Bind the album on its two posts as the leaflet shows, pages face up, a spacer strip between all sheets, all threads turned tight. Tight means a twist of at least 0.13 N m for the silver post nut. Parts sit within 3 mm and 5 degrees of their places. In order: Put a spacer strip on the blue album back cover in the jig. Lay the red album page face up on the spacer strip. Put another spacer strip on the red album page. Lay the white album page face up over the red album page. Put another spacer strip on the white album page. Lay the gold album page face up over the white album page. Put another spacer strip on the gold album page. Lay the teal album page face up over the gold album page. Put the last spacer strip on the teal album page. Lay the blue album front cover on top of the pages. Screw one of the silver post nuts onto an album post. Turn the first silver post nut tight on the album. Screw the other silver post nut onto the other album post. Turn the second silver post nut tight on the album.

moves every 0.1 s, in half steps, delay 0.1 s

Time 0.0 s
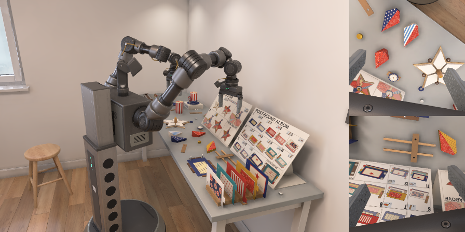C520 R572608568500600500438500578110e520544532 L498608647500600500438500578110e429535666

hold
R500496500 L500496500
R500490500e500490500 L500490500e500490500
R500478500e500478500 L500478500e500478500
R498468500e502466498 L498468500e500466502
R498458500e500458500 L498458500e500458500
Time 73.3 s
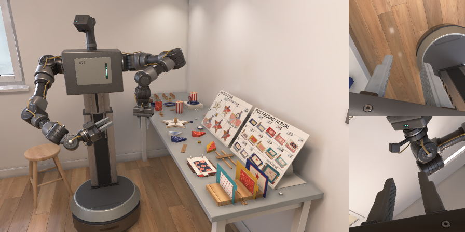C520 R417621558578466553439476575032e314619566 L455648596500600500402500519040e500550624

B500500507
B500500516
B500500527
R504500501 L502500502 B500500537
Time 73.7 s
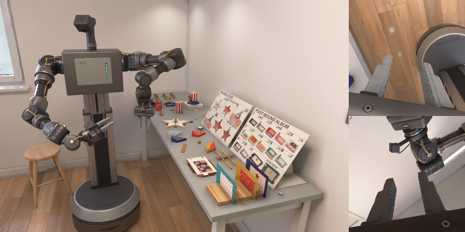C520 R420621558577465554437476574032e316619565 L456648598500600500402500518040e501550627

B500500545
L503500504 B500500554
R500498502 B500500562
B500500567
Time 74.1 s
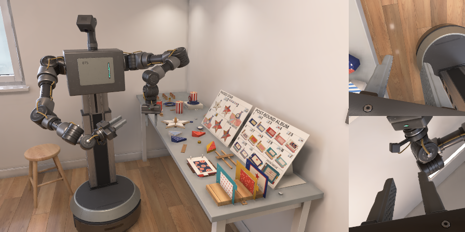C520 R435621567569465563428476565032e331619560 L466649610500600500400500505040e507550645

B499500573
R500500502 B499500578
B500500582
B500500585
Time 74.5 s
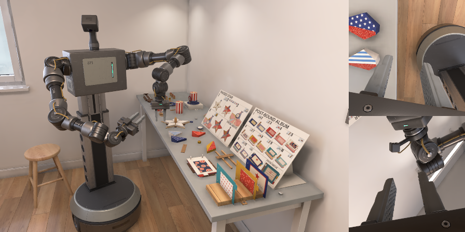C520 R457621584555466576416476549032e356619557 L478649634500600500401500484040e511550676

R500500502 L500500502 B500500584
B499500584
B499500584
B499500582
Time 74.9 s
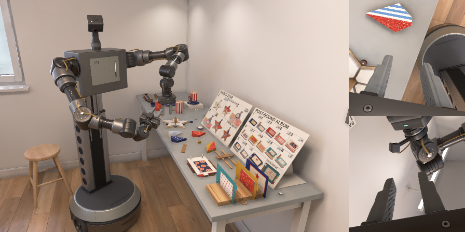C520 R477621611535466587407476527032e387619560 L486649664500600500408500461040e508550712

B500500577
B500500573
B500500566
B499500559
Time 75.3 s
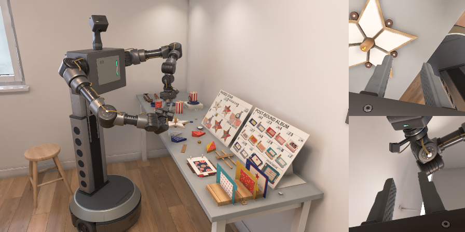C520 R490621639514466593403476506032e413619569 L487649693500600500419500441040e497550745

B499500551
L500498498 B500500543
R499500496 B500500535
B500500524
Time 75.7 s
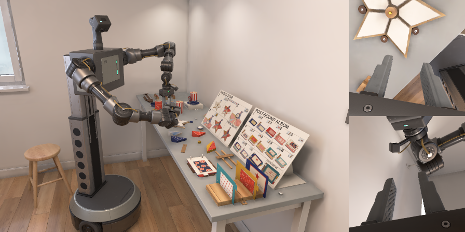C520 R495621660499466594403476491032e430619578 L483648712500600500429500429040e485550765

L499500496 B500500515
R499498496 L499500496
hold
hold
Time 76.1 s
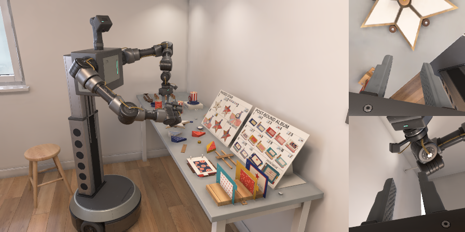C520 R496621666495466594404476486032e435619581 L482649718500600500433500426040e481550771

hold
hold
L502504520500490498491
L507512544497480496500
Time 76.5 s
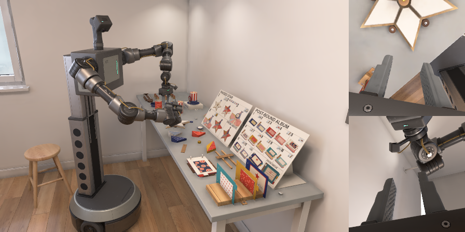C520 R496621665495466594404476486032e435619581 L482649717500600500433500426040e481550771

L513522581497464495500
L514528609494452493500
L514532628496442491500
L511532633496440491500e424528616
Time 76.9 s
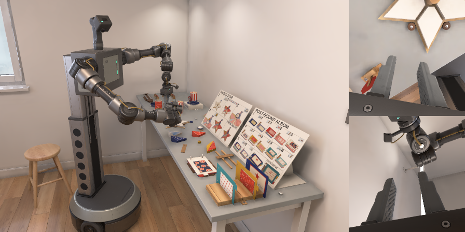C520 R496621665495466594404476486032e435619581 L484652731504600498450500413031e475554785

L511532633498440490500e415536611
L511532634498440488500e407542605
L512534636500440488500
L512536636502440489500
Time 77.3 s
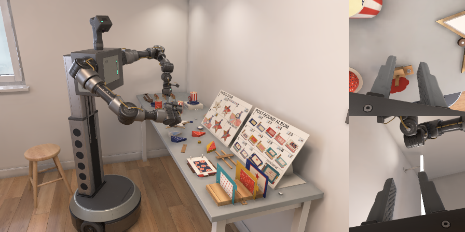C520 R496621665495466594404476486032e435619581 L487659757511599499489500401031e459561808

L514544626502440489500
L512550610504444489500
L508550578502456491500
L506542548503468493500
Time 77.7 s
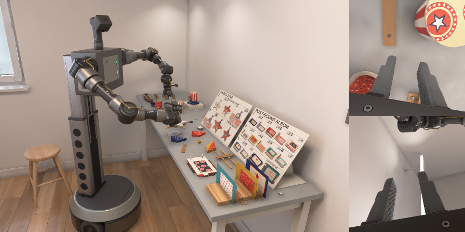C520 R496621666495466594404476486032e435619581 L489667782517598505529500404031e445567819

L504526520
L501510506502494498500
hold
hold
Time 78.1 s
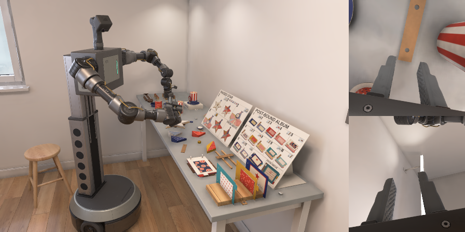C520 R496621665495466594404476486032e435619581 L490673788519598509543500410031e444569820

hold
hold
L502506500
L502516502
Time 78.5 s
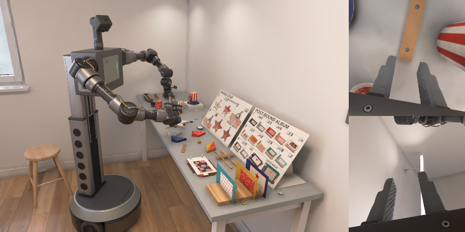C520 R496621665495466594404476486032e435619581 L490673788519598509543500410031e443569820

L503530504500500502500
L505540505
L507542505
L507538503
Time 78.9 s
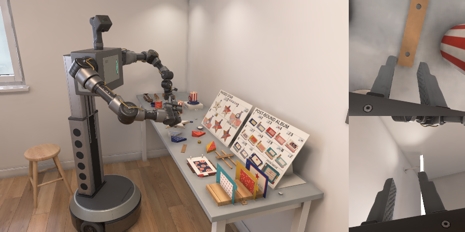C520 R496621665495466594404476486032e435619581 L491679789518598509543501410031e446571818

L504524501
L502512502
L500504502
L500502500
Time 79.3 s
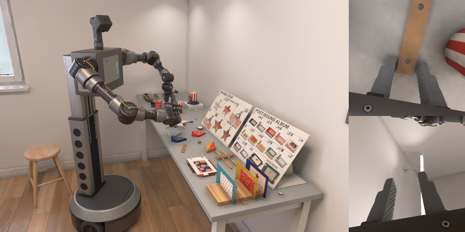C520 R496621665495466594404476486032e435619581 L492684789518598509543501410031e448574817

hold
hold
L500500500500500500469
hold
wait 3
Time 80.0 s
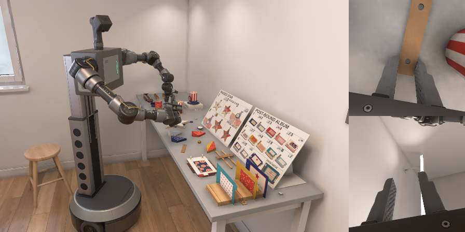C520 R496621665495466594404476486032e435619581 L492684789518598509543500410023e448574817

hold
R500496500 L500496498
R500482500 L500480500
R500464498 L500454500
R498452498 L498420500
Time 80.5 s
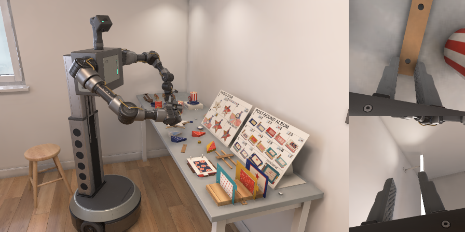C520 R496619666495466594404476486032e435619581 L492682789518598509543500410022e447573817

R498452498 L497392496
R498466500 L490378490
R500484500 L476380481
L455398462
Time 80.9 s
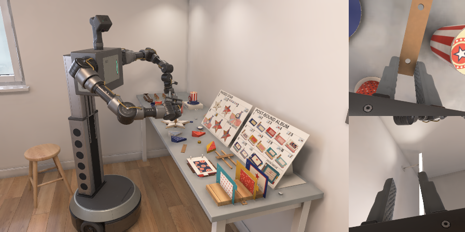C520 R496611665495466594404476486032e434619579 L490661788519598509543500410022e441567821

L441416449
L443440450
L456460466
L478480482
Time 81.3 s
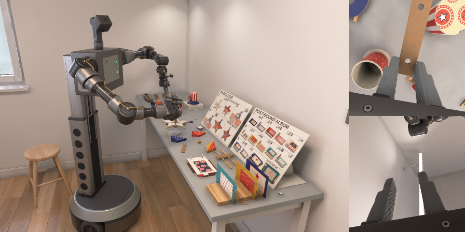C520 R496611665495466594404476486032e434619579 L480645780519598509543500410022e438562823

L491494494
hold
hold
hold
